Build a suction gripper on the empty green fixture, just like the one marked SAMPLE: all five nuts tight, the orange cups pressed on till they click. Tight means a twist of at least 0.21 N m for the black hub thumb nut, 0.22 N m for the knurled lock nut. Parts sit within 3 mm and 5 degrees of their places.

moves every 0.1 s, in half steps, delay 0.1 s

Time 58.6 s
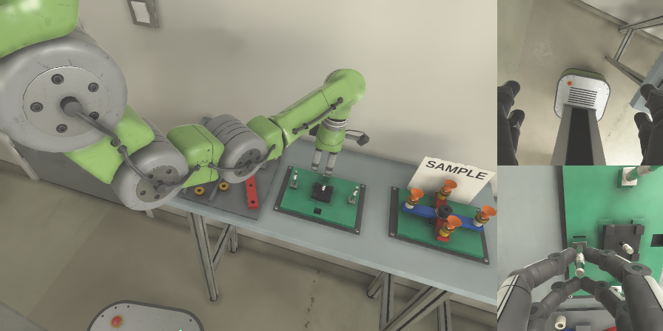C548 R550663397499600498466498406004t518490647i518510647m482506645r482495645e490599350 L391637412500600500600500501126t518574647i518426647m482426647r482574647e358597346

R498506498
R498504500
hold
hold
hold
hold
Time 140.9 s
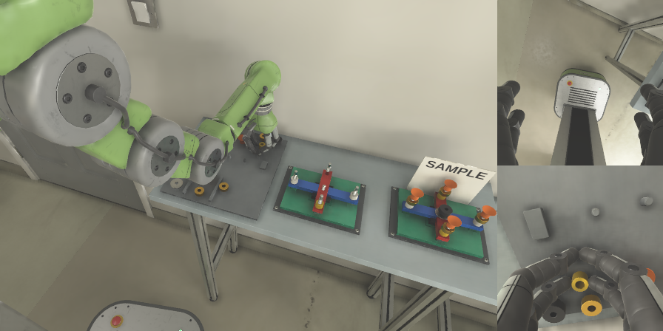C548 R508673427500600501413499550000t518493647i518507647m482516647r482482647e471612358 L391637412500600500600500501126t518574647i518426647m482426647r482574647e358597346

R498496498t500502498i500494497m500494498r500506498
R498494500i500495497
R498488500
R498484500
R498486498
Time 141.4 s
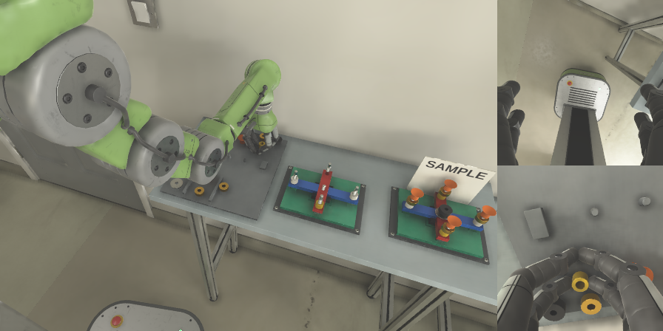C548 R508672427500600501413500550000t518492646i518505646m482516646r482484646e471612359 L391637412500600500600500501126t518574647i518426647m482426647r482574647e358597346

hold
hold
hold
R512492488
R527484476
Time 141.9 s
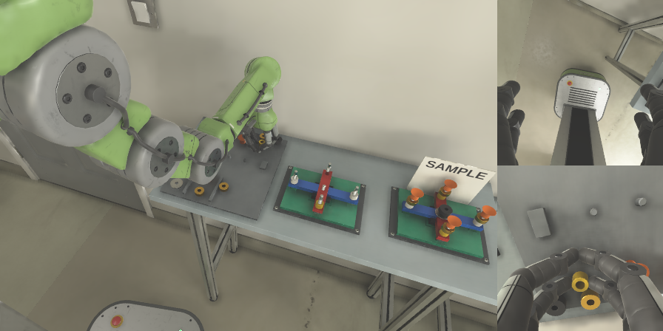C548 R508671427500600500413499550000t518492646i518505646m482516646r482484646e471611359 L391637412500600500600500501126t518574647i518426647m482426647r482574647e358597346

R545474461
R560466448
R574460438
R579456435
R579456433498500500500t500502499
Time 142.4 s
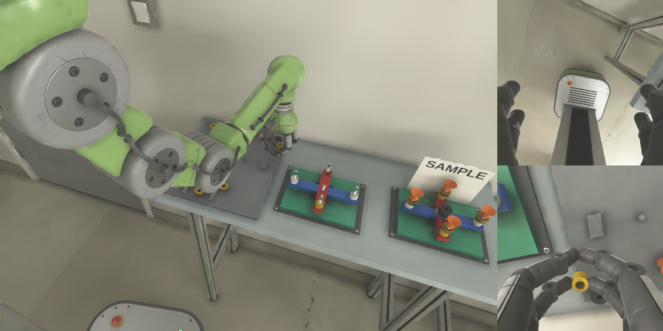C548 R523663415500600501413499550000t518492646i518505646m482516646r482484646e476612354 L391637412500600500600500501126t518574647i518426647m482426647r482574647e358597346

R580456435
R580456435
R580456435t500502499
R574462436
R567474443
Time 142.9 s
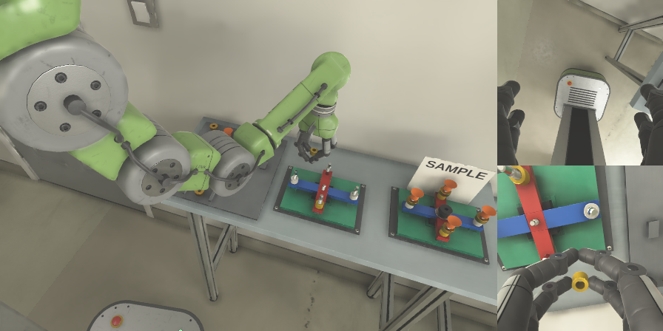C548 R546652397500600501413499550000t518492646i518505646m482516646r482484646e488607349 L391637412500600500600500501126t518574647i518426647m482426647r482574647e358597346

R543498461
R520516481
R503516492
hold
hold
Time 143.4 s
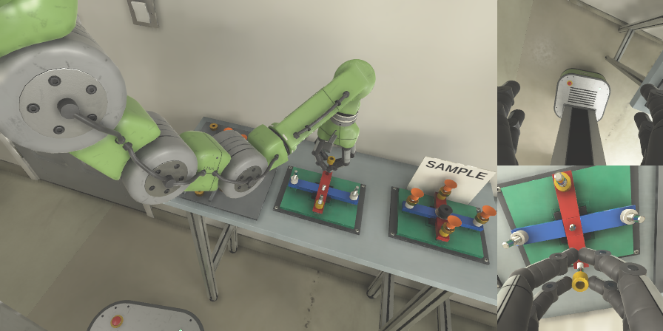C548 R552653391499600500413499550000t518492646i518505646m482516646r482484646e491606347 L391637412500600500600500501126t518574647i518426647m482426647r482574647e358597346

R496498499
hold
hold
R498498498
hold
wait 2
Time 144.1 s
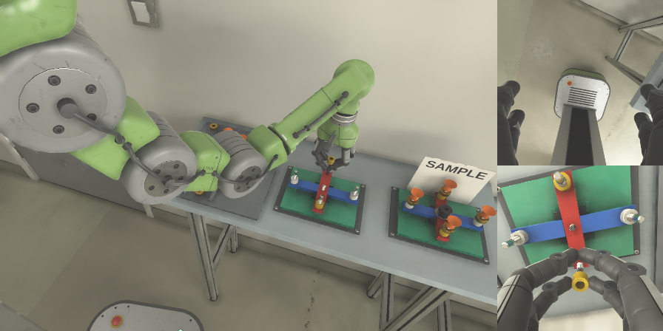C548 R552653392500600500413500550000t518492646i518505646m482516646r482484646e491606347 L391637412500600500600500501126t518574647i518426647m482426647r482574647e358597346

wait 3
R498502498
R498506498
R498510498
R496512497
R496520497
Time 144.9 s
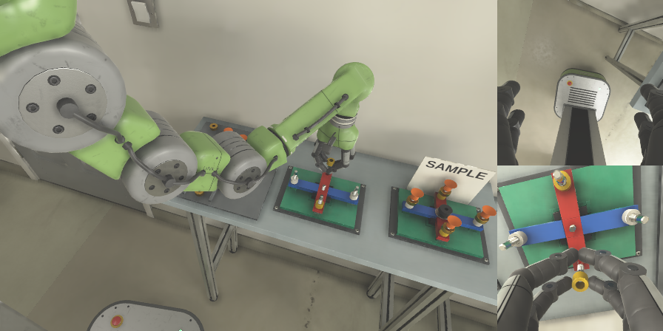C548 R552655391500600500413500550000t518492646i518505646m482516646r482484646e491606347 L391637412500600500600500501126t518574647i518426647m482426647r482574647e358597346

R498526498
R498530500
R498530500500500498500
R496526497
R496518497
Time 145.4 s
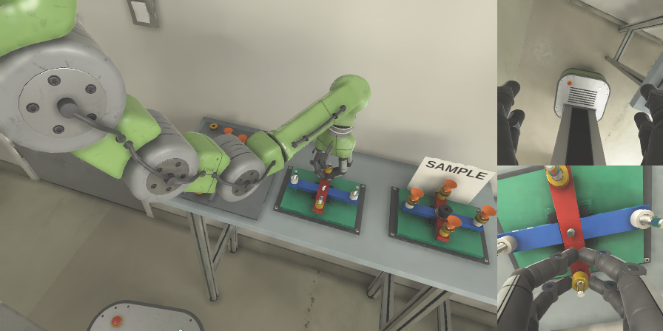C548 R552663391500600500413500550000t518492646i518505646m482516646r482484646e490608347 L391637412500600500600500501126t518574647i518426647m482426647r482574647e358597346

hold
hold
R498498498
Ri500497498
hold
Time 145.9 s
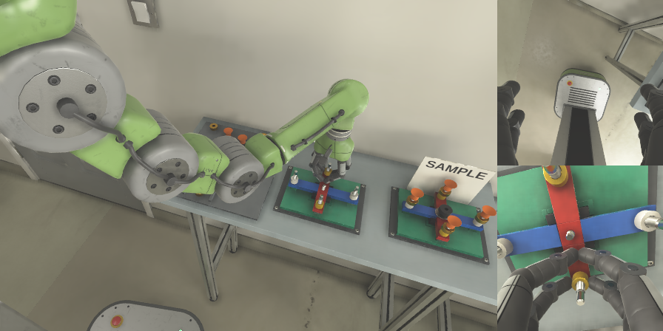C548 R552665391500600500413500550000t518492646i518505646m482516646r482484646e489609346 L391637412500600500600500501126t518574647i518426647m482426647r482574647e358597346

hold
hold
hold
hold
hold
hold
hold
hold
hold
hold
hold
Ri500496498
hold
hold
Ri500496499
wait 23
R498500498
R498502498i500497498
R496502499t500498500i500502499m500498499r500502499
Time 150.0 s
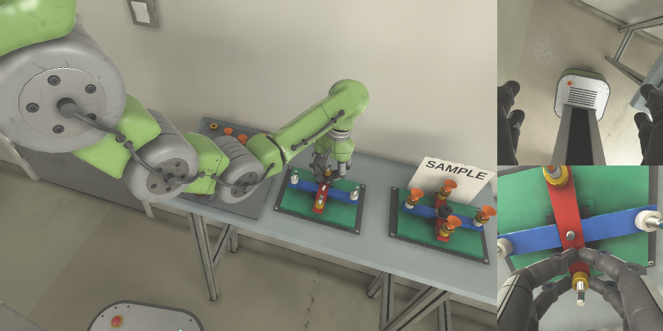C548 R552665391500600500413500550000t518492646i518505646m482516646r482484646e489609346 L391637412500600500600500501126t518574647i518426647m482426647r482574647e358597346

Rt500490501i500511501m500503500r500497500
Rt500486501i500516501m500506500r500494500
R498498498i500515501m500507500r500494500
Rt500494500i500509500m500505500
Rm500502500r500498500
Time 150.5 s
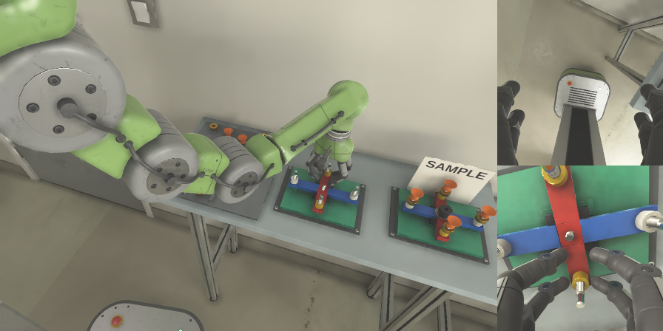C548 R552665391500600500413500550027t518478647i518521647m482522646r482478646e489609346 L391637412500600500600500501126t518574647i518426647m482426647r482574647e358597346

hold
R498496498
R498484498
R498468498
R498450500
R498442500
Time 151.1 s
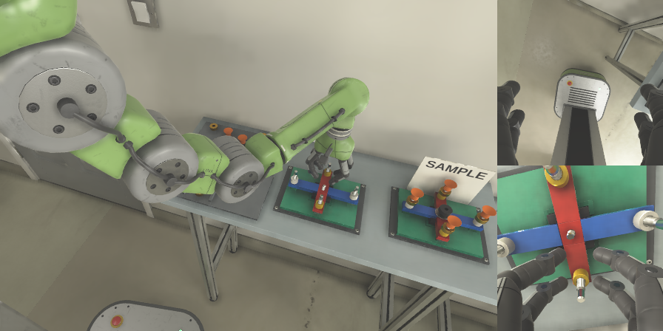C548 R552663391500600500413500550029t518478647i518522647m482523646r482477646e489608346 L391637412500600500600500501126t518574647i518426647m482426647r482574647e358597346

R498448500
R496462499
R496478497
R498492498
hold
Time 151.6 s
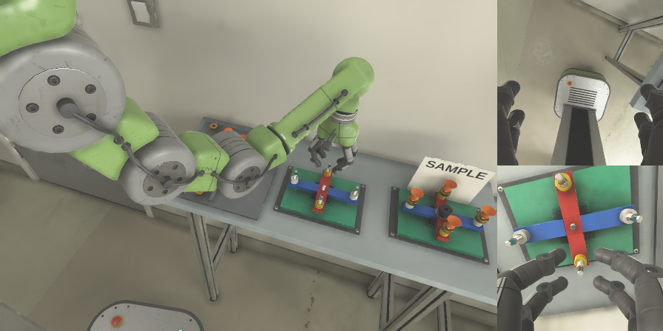C548 R552652391501600500413500550029t518478647i518522647m482523646r482477646e490606347 L391637412500600500600500501126t518574647i518426647m482426647r482574647e358597346

hold
Rt500499500
Rt500492502i500507502m500507502r500493502
Rt500476505i500524505m500524505r500476505
Rt500460502i500541502m500541502r500460502
Rt500462498i500543498m500543498r500457498
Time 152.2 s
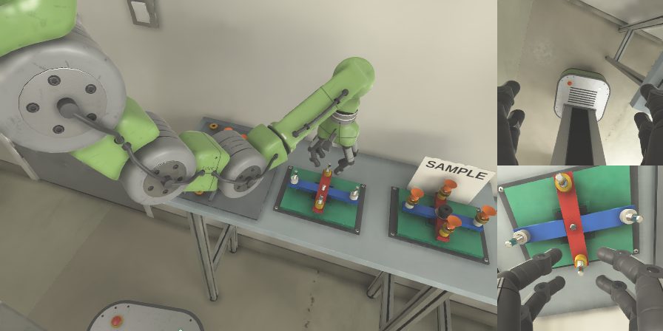C548 R552652391500600500413500550046t518468650i518530649m482530649r482469649e491606347 L391637412500600500600500501126t518574647i518426647m482426647r482574647e358597346

Rt500472495i500530495m500530495
Rr500485496
hold
hold
hold
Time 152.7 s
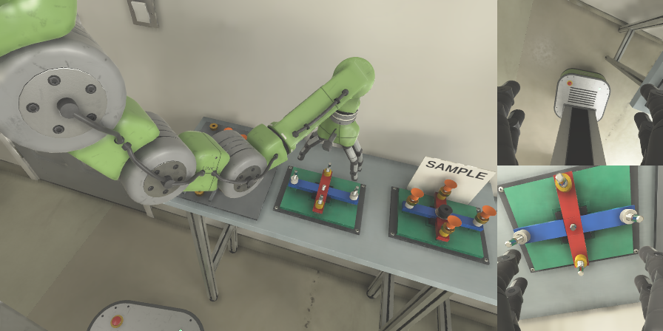C548 R552652391500600500413500550126t518427647i518573647m482573647r482427647e491606347 L391637412500600500600500501126t518574647i518426647m482426647r482574647e358597346

R488486498500496500500t500505500i500497500m500497500r500503500
R476478498498492502500t500513500i500491500m500491500r500508500
R449484499495484503500t500512500i500488500m500488500r500512500
R423500499493474503500t500510500i500489500m500488500r500511500
R403512497491468505500t500506500i500489500m500489500r500511500
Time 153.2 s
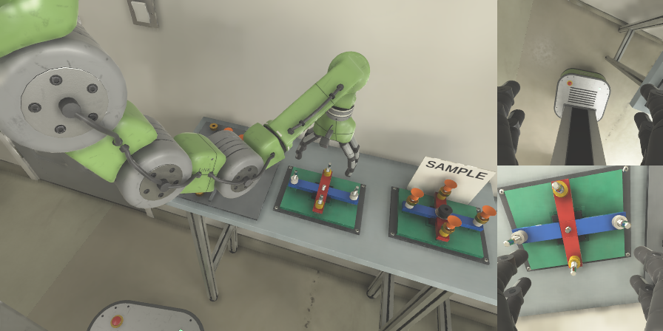C548 R548650391499600499411500545112t518437647i518565647m482565647r482434647e488606347 L391637412500600500600500501126t518574647i518426647m482426647r482574647e358597346

R395516498489464504500t500504500i500489500m500488500r500511500
R391516499489462504500t500504500i500489500m500488500r500511500
R391516499487462504500t500505500i500489500m500488499r500511500
R391516499487464504500t500507500i500489495m500488494r500511496
R391518497487464502500t500508499i500488490m500488488r500512491
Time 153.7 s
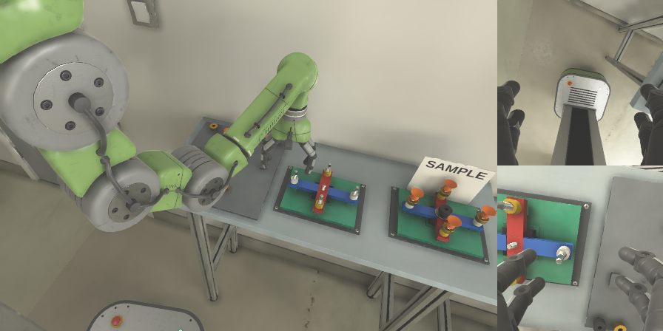C548 R522653391499599490401501515087t518446647i518549647m482547646r482451647e472611342 L391637412500600500600500501126t518574647i518426647m482426647r482574647e358597346

R391518497489462502500t500509499i500488485m500488486r500512486
R391518497488462500500t500509495i500493490m500496493r500510487
R391516499488464500500t500509492i500496493m500497495r500503493
R391516499488464500500t500509488i500498497r500502497
R393518497490464500500t500510491i500499500m500500499
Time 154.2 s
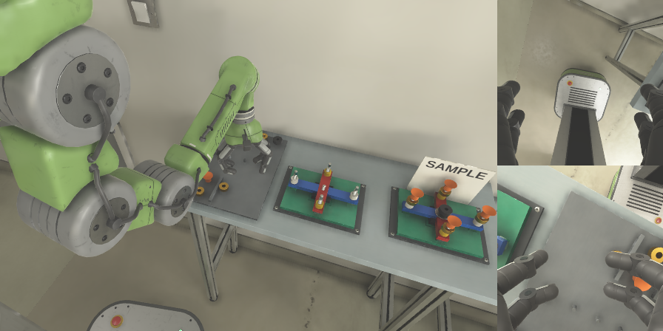C548 R494658391505598480402501482057t518460642i518533632m482533633r482468631e458612335 L391637412500600500600500501126t518574647i518426647m482426647r482574647e358597346

R393518497490462498500t500506499i500495498m500496498r500506498
R391518497490464498500t500497504i500499500m500499500r500501500
R393516497490464496500t500499498m500499499
R399516496490466496500t500501496i500499500m500498499r500501500
R409514498492470497500t500506496i500494498m500493498r500506498
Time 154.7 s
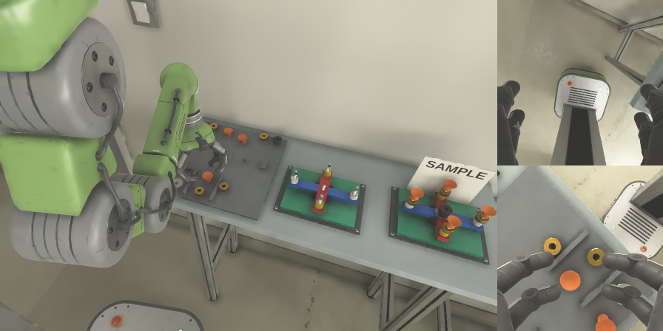C548 R467662390516595474413501451048t518466637i518530631m482530631r482471631e450612330 L391637412500600500600500501126t518574647i518426647m482426647r482574647e358597346

R431512498494478499500t500502497i500501500m500501500r500499500
R454508498496484499500
R476502498t500499498
hold
hold
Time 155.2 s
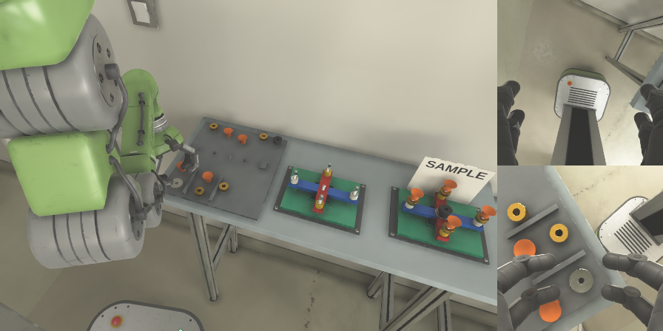C548 R451665390524593473424501435045t518469631i518530630m482530630r482470630e447612331 L391637412500600500600500501126t518574647i518426647m482426647r482574647e358597346

hold
R500516498
R500532500e500514500
R500544500e500512500
R500544500e500510500
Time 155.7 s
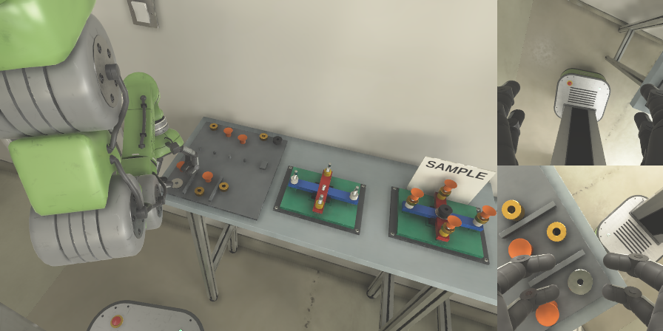C548 R451668390523593473424500436045t518469631i518530631m482531630r482470631e447613331 L391637412500600500600500501126t518574647i518426647m482426647r482574647e358597346

R500536498
R500522498
R499512496
hold
hold
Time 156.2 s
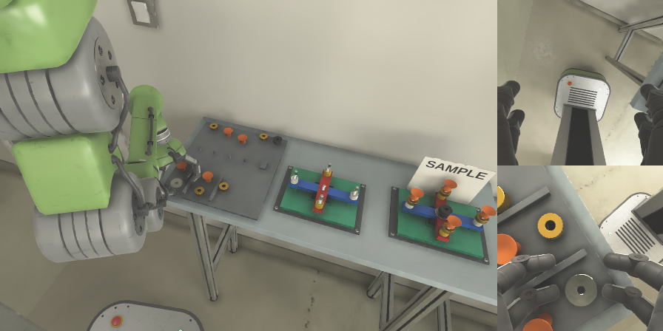C548 R451676390523593473423500436045t518469631i518530631m482530630r482469630e447616331 L391637412500600500600500501126t518574647i518426647m482426647r482574647e358597346

R500502498
Rm500501501
Rt500503500i500495500m500496501r500504501
hold
Rt500506500i500495500r500505500
Ri500495500m500495500r500505500
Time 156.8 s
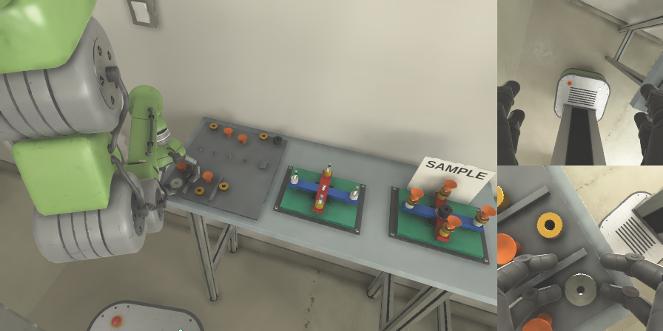C548 R451676390523594473423500436039t518472631i518527630m482528630r482472630e447616331 L391637412500600500600500501126t518574647i518426647m482426647r482574647e358597346

Ri500495500m500495500r500505500
Rt500502500i500495500r500505500
Rt500502500i500495500m500496501r500504501
Rt500503500i500495500m500499501r500501501
Rt500503500i500495500m500501500r500499500
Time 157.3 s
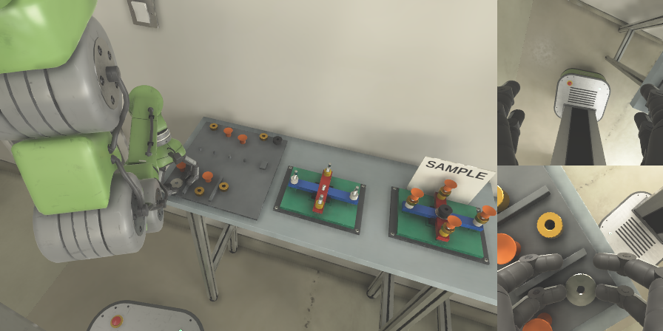C548 R451676390523594473424500436027t518477631i518520630m482523630r482477630e447616331 L391637412500600500600500501126t518574647i518426647m482426647r482574647e358597346

Rt500504500i500495500m500501500r500499500
Rt500504500i500495500
Rt500504500i500495500
Rt500503500i500495500
Rt500503500i500495500
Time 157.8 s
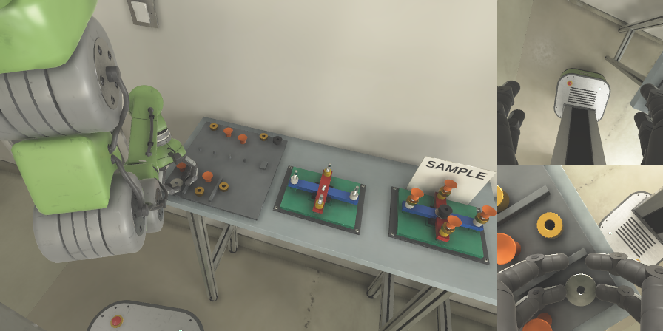C548 R451676390523594473423500436013t518483631i518512631m482523630r482477630e447616331 L391637412500600500600500501126t518574647i518426647m482426647r482574647e358597346

Rt500503500i500495500
Rt500503500i500495500
Rt500503500i500495500
Rt500503500
Rt500503500
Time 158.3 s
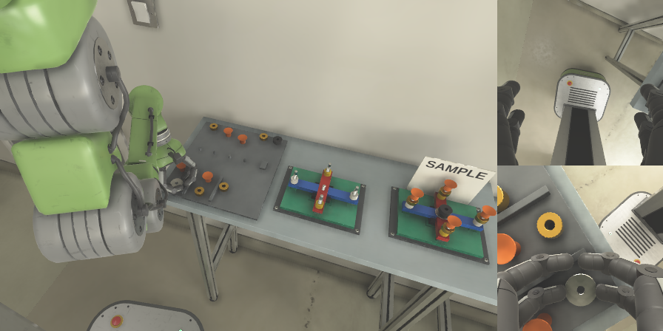C548 R451676390523594473423500436002t518487631i518505631m482523630r482477630e447616331 L391637412500600500600500501126t518574647i518426647m482426647r482574647e358597346

Rt500503500
Rt500503500
Rt500503500
Rt500503500
Rt500503500
Rt500503500
Rt500504499
Rt500504499
Rt500500498i500496498m500497500r500503500
Ri500495497
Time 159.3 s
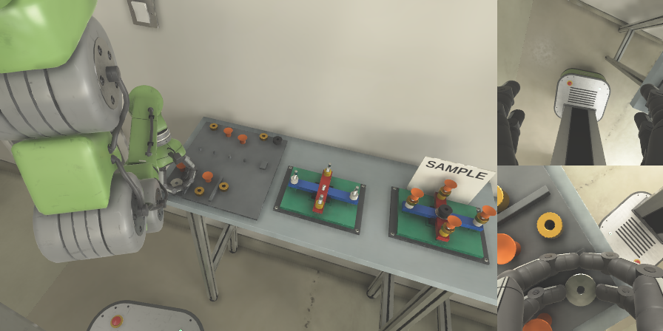C548 R451676390523594473423500436000t518493632i518506632m482523630r482477630e447616331 L391637412500600500600500501126t518574647i518426647m482426647r482574647e358597346

Rt500501497i500494497
Rt500502498r500503499
Ri500496498m500497499
Rt500502499
hold
hold
Ri500497499
hold
Rt500501499
Ri500497498
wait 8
Ri500498499
hold
hold
R500498498
R500496498
R500492498
R500486498t500501499
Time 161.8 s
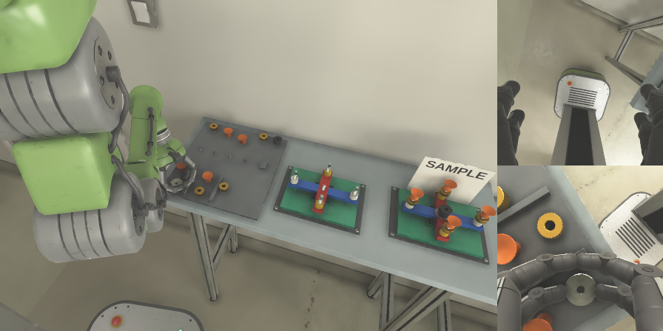C548 R451676390523594473424500436000t518491631i518504630m482523630r482478630e447616331 L391637412500600500600500501126t518574647i518426647m482426647r482574647e358597346

R498486498i500498498
hold
hold
R500498498
hold
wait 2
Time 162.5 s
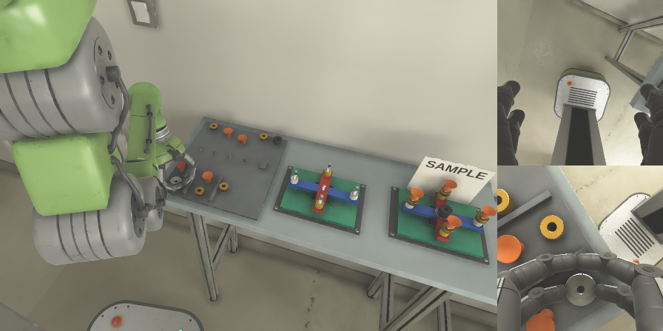C548 R451674390523593473424500436000t518491630i518504630m482523630r482478630e447615331 L391637412500600500600500501126t518574647i518426647m482426647r482574647e358597346

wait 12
R509486497
R521472496500502500500
R550468493500508500500e509478495
R579472488498512500500
R600474485498516500500
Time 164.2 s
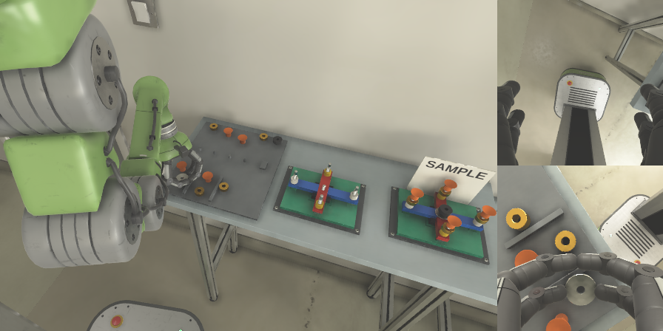C548 R458669389522594472421500438000t518491630i518504630m482523630r482478630e448612330 L391637412500600500600500501126t518574647i518426647m482426647r482574647e358597346

R606474484500516498500
R610472485500516498500
R613474483498516498500
R612474485498516498500i500498499
R610472485498516498500
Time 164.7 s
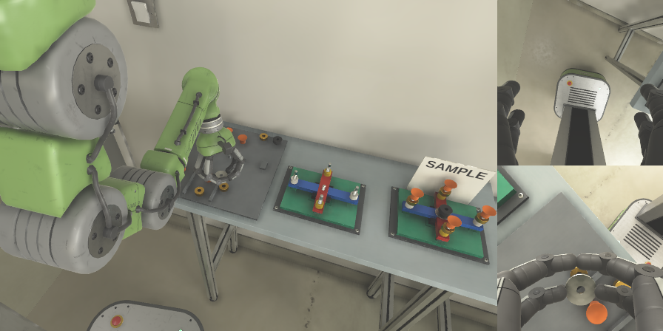C548 R486662385517593468413499451000t518491630i518504630m482523630r482478630e452608331 L391637412500600500600500501126t518574647i518426647m482426647r482574647e358596346

R610472485498516498500
R613472483498518498500
R613472483499518496500
R612472485501516496500
R610474485500516498500
